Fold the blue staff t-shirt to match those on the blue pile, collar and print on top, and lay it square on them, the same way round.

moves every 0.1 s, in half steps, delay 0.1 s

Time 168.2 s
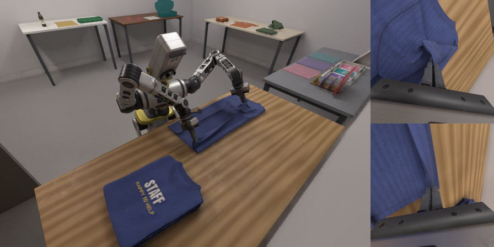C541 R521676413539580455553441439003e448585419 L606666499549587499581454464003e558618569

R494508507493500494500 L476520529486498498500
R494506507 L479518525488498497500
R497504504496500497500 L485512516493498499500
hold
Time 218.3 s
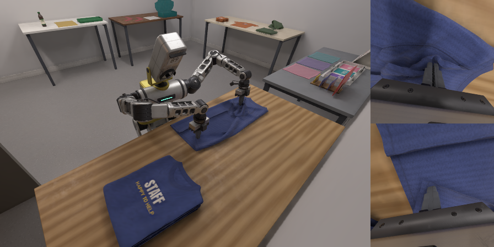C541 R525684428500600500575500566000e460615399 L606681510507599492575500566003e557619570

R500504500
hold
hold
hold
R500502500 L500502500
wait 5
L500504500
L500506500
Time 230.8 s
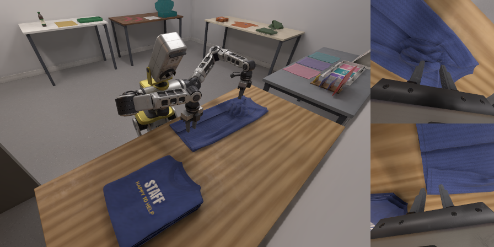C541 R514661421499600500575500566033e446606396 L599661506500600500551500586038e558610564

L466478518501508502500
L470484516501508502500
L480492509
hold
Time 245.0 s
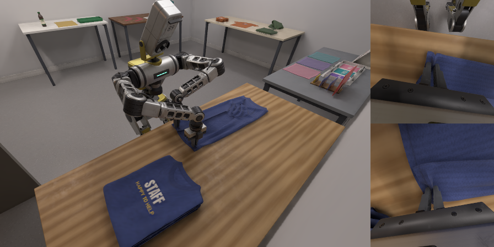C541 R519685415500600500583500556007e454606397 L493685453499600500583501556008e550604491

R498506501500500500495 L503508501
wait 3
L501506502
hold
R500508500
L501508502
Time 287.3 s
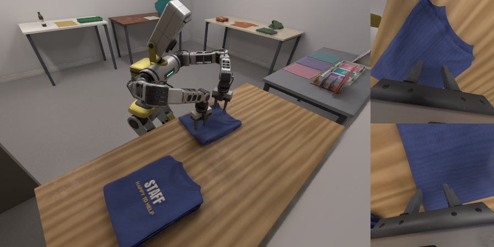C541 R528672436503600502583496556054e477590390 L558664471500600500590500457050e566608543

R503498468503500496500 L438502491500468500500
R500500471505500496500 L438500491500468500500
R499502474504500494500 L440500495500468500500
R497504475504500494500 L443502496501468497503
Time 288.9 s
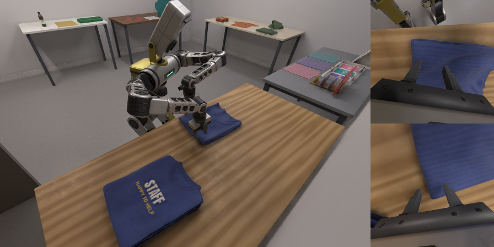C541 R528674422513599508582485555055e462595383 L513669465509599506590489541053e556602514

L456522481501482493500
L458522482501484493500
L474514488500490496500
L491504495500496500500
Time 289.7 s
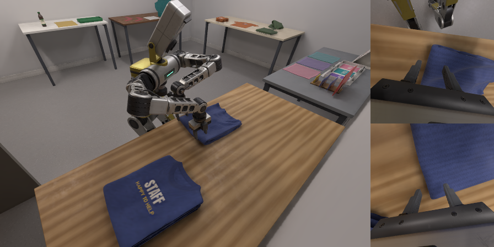C541 R528674422513599508582485555055e463595383 L502673460513599509582484555053e547603503

R498522501e501524493 L500524500
R497524499e501524493 L500524500
R497526499 L498524501
R500524500 L498526501
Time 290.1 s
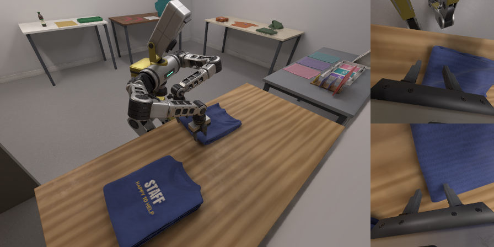C541 R528678422513599508582485555055e463599382 L502678460513599509582484555053e547605502

R500522500502500499500 L500524500
R500520500 L500520500
L500512500
R500504500
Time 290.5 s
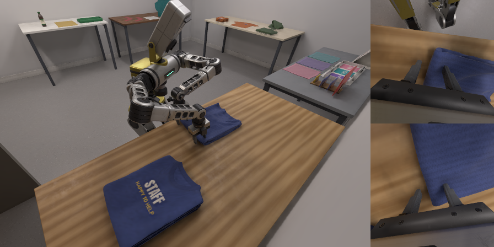C541 R528683422513599509582484555055e464601381 L502683460513599509582484555053e547608501

hold
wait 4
R500504500 L500504500
R501508502 L500506500
L500506500
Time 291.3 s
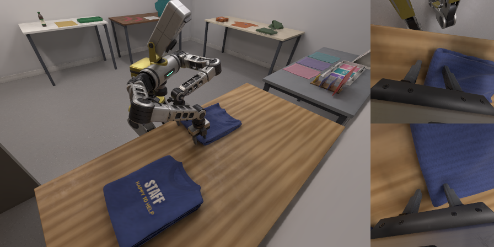C541 R528683422513599509582484555055e464602381 L502683460513599509582484555053e547608501

hold
hold
R500502500 L501502502
R502504499
hold
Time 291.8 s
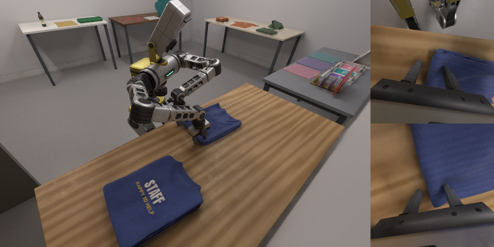C541 R528684422513599509582484555055e464602381 L502684460513599509582484555053e547609501

R500504500 L500504500
hold
hold
hold
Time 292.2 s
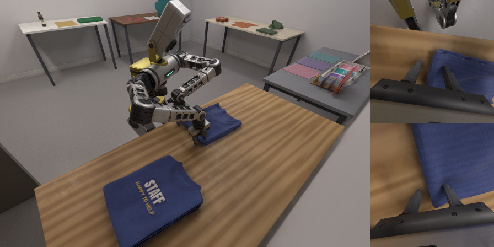C541 R528685422513599509582484555055e465602381 L502685461513599509582484555053e547609501

R500502500 L502502499
R500504500498502501500 L502504499
R502506499
L503504501500498500503
R503504501500500500492 L504504503500498500494
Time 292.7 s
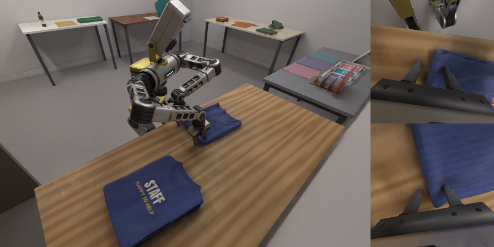C541 R528685422513599508582485555055e465602381 L502685460513599509582484555053e547609501

R506504504501500497500 L505506502499500498500
R509502505501500497492 L509504505501500497491
R509502505 L510502506
R509504505502500499493 L510502506502500499493
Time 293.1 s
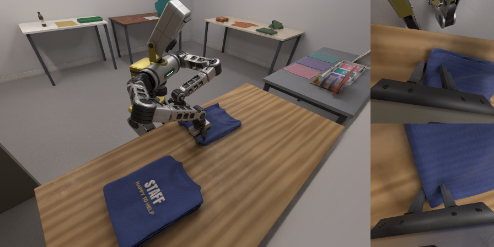C541 R529685423514599509582483555039e465602381 L503685461514599509582483555039e548609501

R510502506 L510502506501500497500
R507502506501500497490 L509502505503500496490
R507504506501500497490 L509502505501500497490
R507506506502500499493 L507504506502500499492
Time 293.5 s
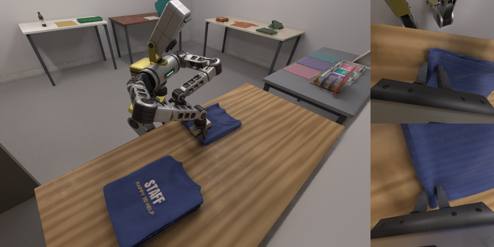C541 R531685424516598510582481554023e467603382 L505685462516598510581481555023e548608502

R509504505502500499500 L510504506502500499500
R506504504502500499491 L510504506502500499492
R506504504
R504508503502500499495 L504506500500500500495
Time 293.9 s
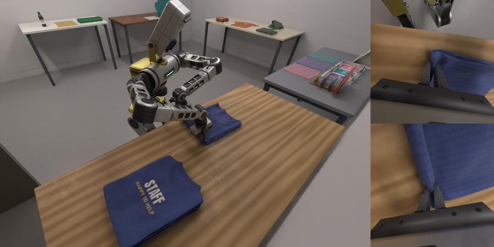C541 R532684425517598511582480554010e467603382 L506684463517598511581480555010e549608503

R503508501500500500495 L503504501500500500495
R497508499 L502504499
hold
hold
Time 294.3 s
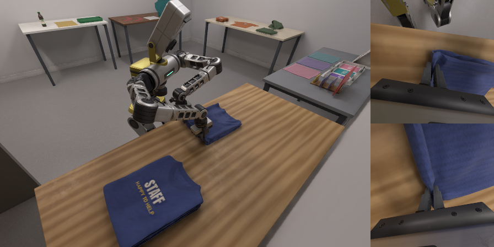C541 R533684425518598511582479554008e467603382 L506684464517598511581480555008e549608503

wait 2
R499508498501498502500
hold
R499504498499500503500 L502500499
R499490498498500505500 L503488501499500503500
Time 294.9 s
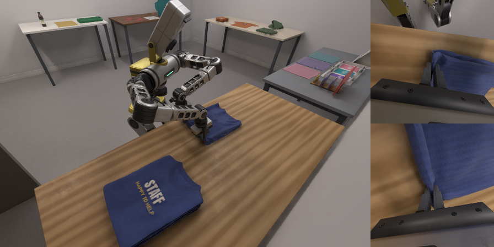C541 R533684425518598511581479555008e467603382 L506684464517598511581480555008e549608503

R500478500497500508500 L505474502498500505500
R503468501497498508500 L505464502496500506500
R506460504496498506500 L505460502496500506500
R509458505496500506500 L507460506496500506500
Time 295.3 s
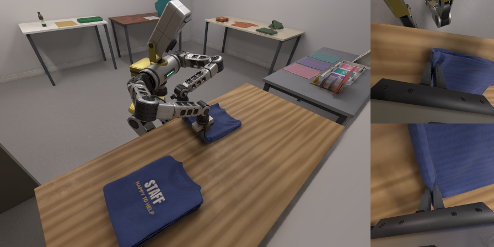C541 R533678425513599509582484555008e468601383 L507678464514599509582483555007e551606506

R510458506496500506500 L510458506495500504500
R513456509498500505500 L512456507495500504500
R515456508498500505500 L513456509498500505500
R519456511495500504500 L517456512498500505500
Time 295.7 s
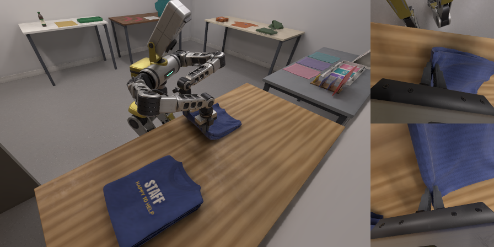C541 R535669427509599507582489555008e471596385 L509669465510599506583488555007e554602511

R519456513495500504500 L519454513496500506500
R520454515496500506500e524470524 L519454513496500506500
R522454514 L519454513497500504500
R525454515497500504500 L522454514497500504500
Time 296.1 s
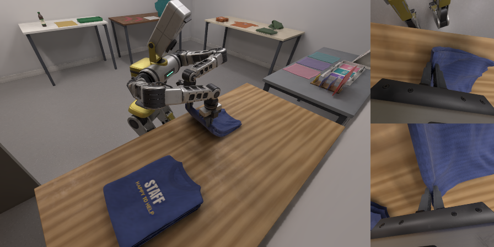C541 R539660429505600504583493556008e476591389 L514659468506600504583493555007e557598519

R525456515497500504500 L525456515
R526456517497500504500 L526456519497498504500
R526456519497500504500 L526456519497500504500
R529458519497500504500 L527456520498500505500e507482543
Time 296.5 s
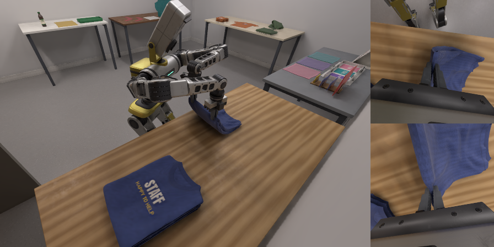C541 R545650433503600503583496556008e481587394 L519650472503600502583496556007e560595527

R529458519497500504500 L528458518
R528458518 L528456518499500503500
R526458517499500503500 L526458519499500503500
R526458517 L526458517
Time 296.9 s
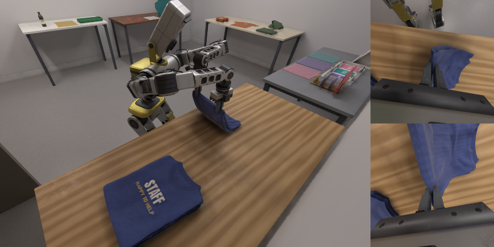C541 R551641437500600501583499556008e487583400 L525640476501600501583499555007e561592536

R525458515498498501500 L525458515498500501500
R524460513e520482533 L522458514
R522460514 L522460514
R520462515 L520462515
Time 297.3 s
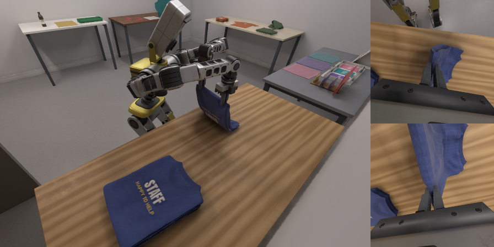C541 R556632440499600501583500556008e491580407 L530631479500600500583500555007e561590542

R519462513 L519464513
R519466513 L519464513e495484518
R519468511 L519466511e490472520
R516470510 L516468510e488470521
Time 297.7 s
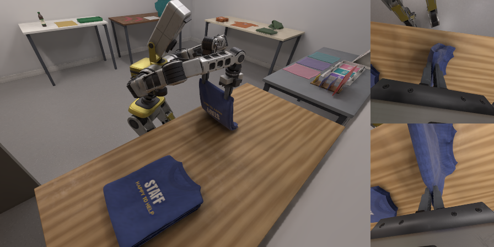C541 R560624443499600501583500556008e494578413 L534624482500600500583500555007e561587546

R512474507 L512474507e490480516
R507486506 L506486504
R503496501
hold
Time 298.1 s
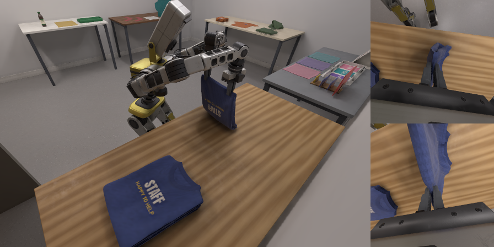C541 R562620444499600501583500556008e497577417 L536619483500600500583500555007e559583549

hold
hold
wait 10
R500494500e501492502 L500494500e501494502
R500482500e501480502 L500484500e501484502
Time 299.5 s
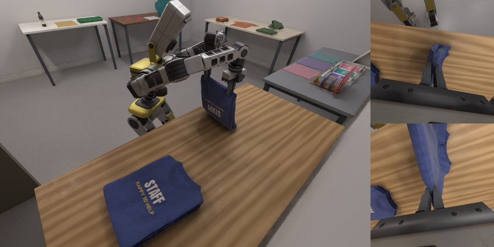C541 R562620444500600501583500556008e497577417 L536619483500600500583500555007e559583549

R500470500e501468502 L500470500e501470502
R498458501e501460502 L498458501e500462500
R500448500e502456504 L500448500e498456501
R500448500e502456504 L500450500e498456501
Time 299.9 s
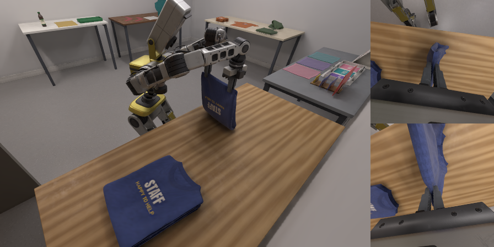C541 R562614444500600501583500556008e496571417 L536614483500600500583500555007e559577549

R500456500e501458502 L500456500e500458500
R500460500e501460502 L498460501e500460500
R500462500e501462502 L500462500e501462502
R500464500e500462500 L500464500e501462502
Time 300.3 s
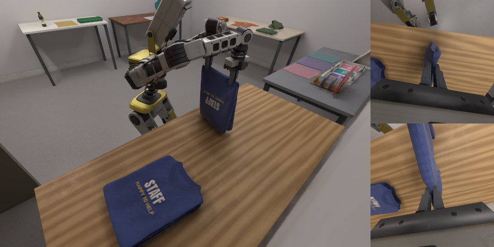C541 R562604444500600501583500556008e496562418 L536604483500600500583500555007e558568549

R500462500e502460499 L500462500e501462502
R500460500e502460499 L500458500e501460502
R500458500e500460500 L500458500e501460502
R500460500e500460500 L500460500e501460502
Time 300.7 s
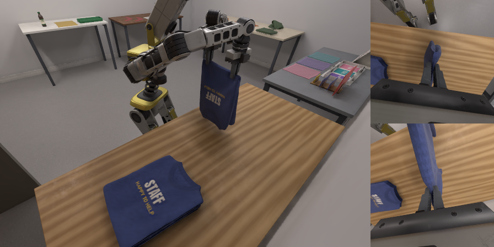C541 R562596444500600501583500556008e496554418 L536595483500600500583500555007e559560549

R500460500e501458502 L498460501e501460502
R500460500e500458500 L498460501e501460502
R500458500e500458500 L500458500e501458502
R500460500e502458499 L500460500e501460502
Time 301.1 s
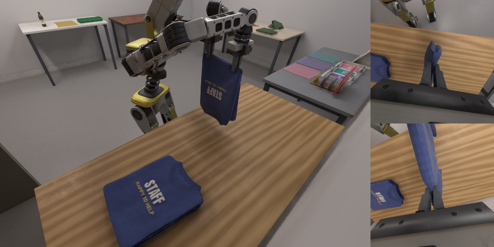C541 R562587444500600501583500556008e496545418 L536586483500600500583500555007e559551549

R500470500e501462497 L500470500e504462503
R500482500e501474497 L500484500e504476503
R500494500
hold
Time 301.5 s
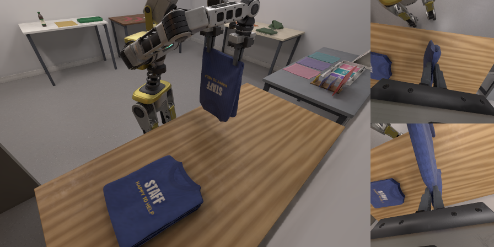C541 R562581444500600501583500556008e497537417 L536580483500600500583500555007e559543549

hold
L500496500
hold
hold
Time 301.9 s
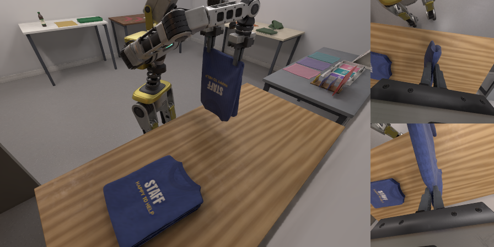C541 R562581444500600501583500556008e496537417 L536580483500600500583500555007e559543549

hold
hold
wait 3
B496500493
B489500479
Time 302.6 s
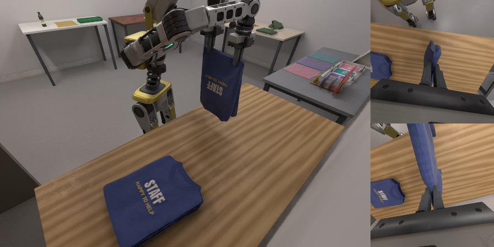C541 R562581444500600501583500556008e496537417 L536580483500600500583500555007e559543549

R495498498 B480501463
R492496497500502500500 B472501449
L496498500 B466502438
B463502431
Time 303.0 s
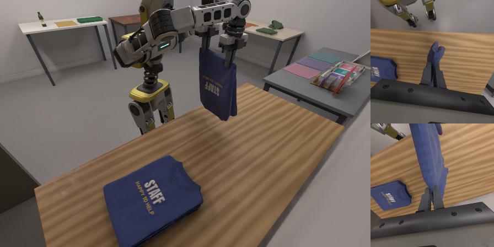C541 R549581438499600501588500548008e481537417 L527580479500600500588500547007e556543543

B462503428
R500500500 B463503429
B465502434
B470501444
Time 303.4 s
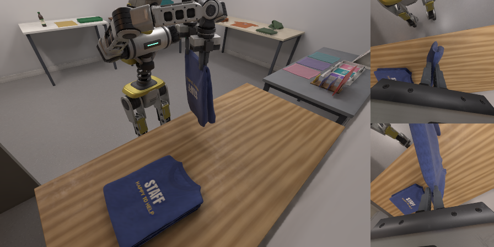C541 R519581429500600501596500528007e448537423 L506580474500600500596500528007e548543530

B477501456
B485501471
R504500500 B493500487
R505500502 L504500500 B499500495
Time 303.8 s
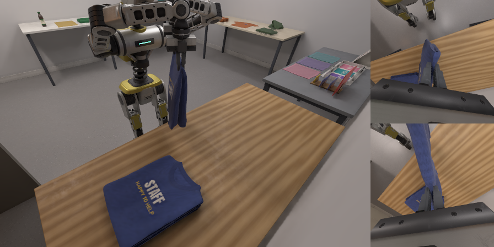C541 R498581426500600501599500515007e428537430 L492580473501600500599499515007e541543522

R504500500 L502500499501500502500 B501500492
B501500483
B500500475
B500500467
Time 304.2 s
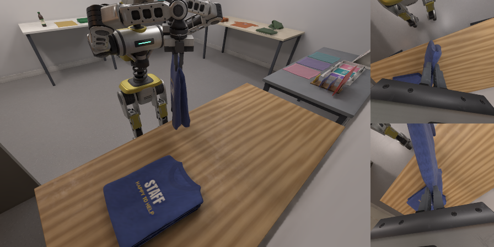C541 R496581425499600501599500512007e425537430 L491580471500600500599500512007e541543519

R497500499 B499500460
B499500454
B500500448
B500500442
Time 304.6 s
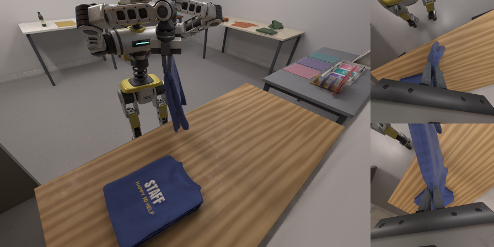C541 R484581418500600501600500501007e414537431 L484580465500600500600500501007e539543507

L499500498 B500500436
B500500432
R498498501 B500500427
B500500424
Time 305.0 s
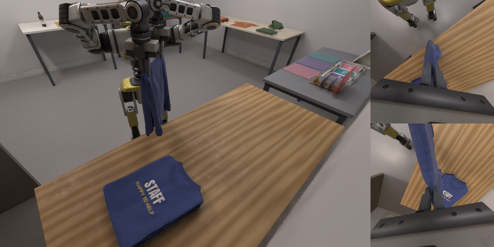C541 R462581410500600501598500482007e396537436 L471580456500600500598500482007e533543487

B500500420
B500500418
B500500416
R498500501 B500500415
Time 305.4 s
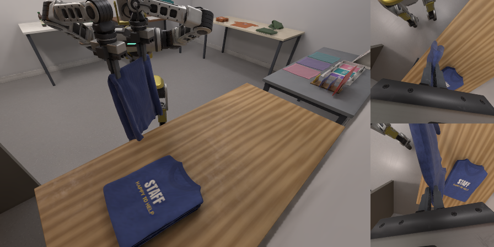C541 R434581406500600501592500460007e376537447 L453580448500600500592500460007e521543465

B500500414
B500500414
B500500415
B500500417
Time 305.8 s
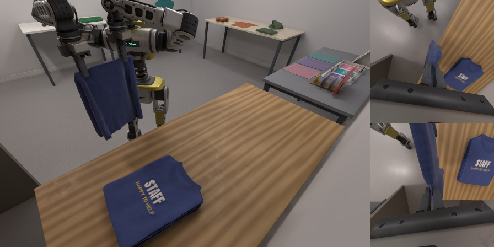C541 R403581409500600501579500438007e357537463 L432580445500600500579500438007e502543444

B500500420
B500500423
B500500426
B500500430
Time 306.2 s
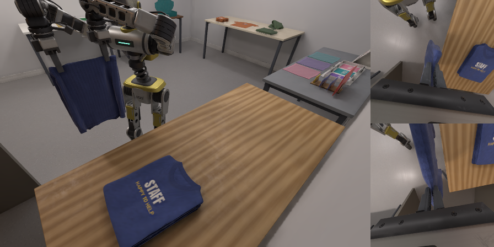C541 R375581419501600501562500421007e343537482 L412580447500600500562500421007e480543429

B500500435
B500500440
R502498499 B500500445
B500500452
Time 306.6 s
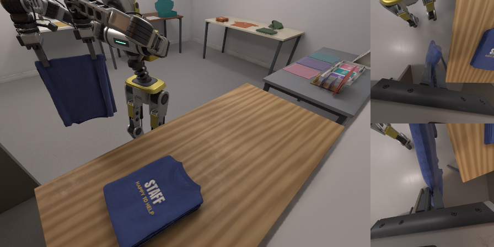C541 R355581432501600501545500411007e336537500 L397580452500600500545500411007e460543421

B500500459
R502500499 B500500465
L502500499 B500500472
B500500480
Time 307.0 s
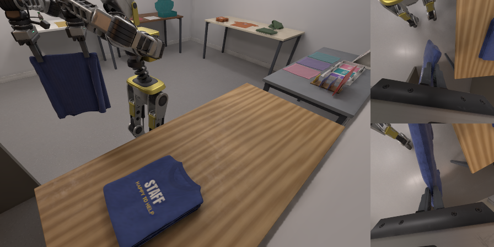C541 R343581442501600500533500406007e334537512 L387580457500600500533500406007e446543419

B500500488
R501500497 B501500495
L502498499 B509500499
B522500500
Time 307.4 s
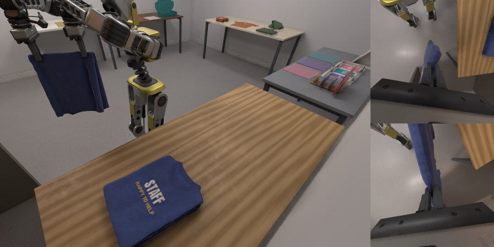C541 R340581446501600500529500404007e333537516 L385580459500600500529500404007e441543418

B538500500
B550500500
B557500500
B558500500
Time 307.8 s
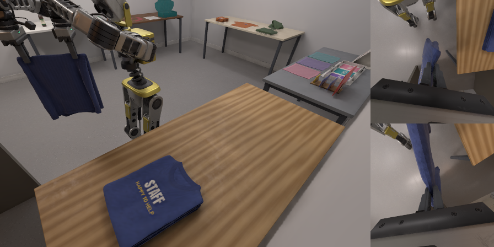C541 R331581435501600500529500404007e324537506 L375580449500600500529500404007e432543408

B553500500
L501500502 B544500499
R504498503 B530500499
B514500500
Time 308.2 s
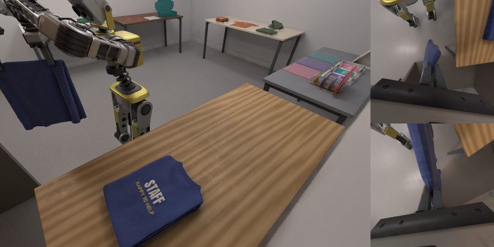C541 R314581418501600501529500404007e308537489 L359580432500600500529500404007e416543391

B504500504
B503500511
B508500521
R497502495 B513500531
